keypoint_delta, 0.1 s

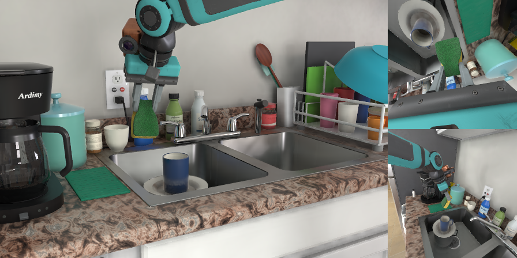R -111 148 915, -22 88 41, -94 -9 -32, 31. Camera 313, 0 22 98, 100 0 0

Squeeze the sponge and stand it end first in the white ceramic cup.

R482504538480476534490479531
